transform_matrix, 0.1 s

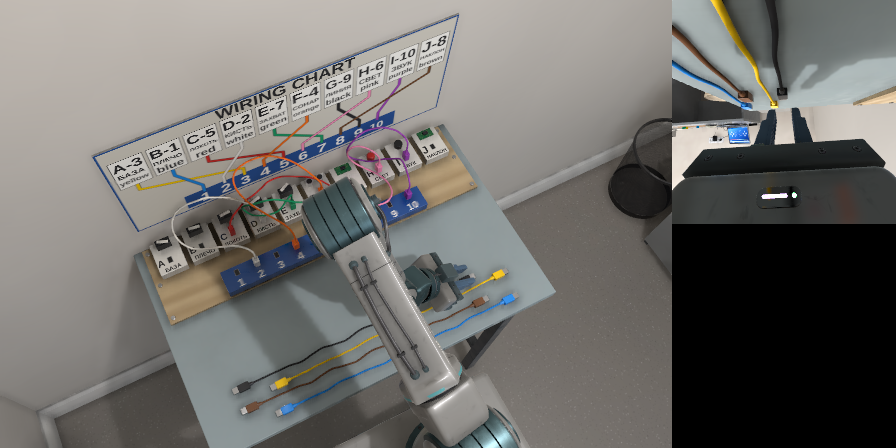R 376 -241 44, 1 -82 -57, 100 1 -1, 22. Base. Camera 41 237 1358, 39 -20 -90, -44 -90 1
matrix: -0.013 1.000 0.007 0.376 0.571 0.013 -0.821 -0.241 -0.821 -0.007 -0.571 0.044; gripper: 0.022
base: 0.000 0.000 0.000

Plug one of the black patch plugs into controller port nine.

matrix: -0.013 1.000 0.007 0.376 0.571 0.013 -0.821 -0.241 -0.821 -0.007 -0.572 0.024
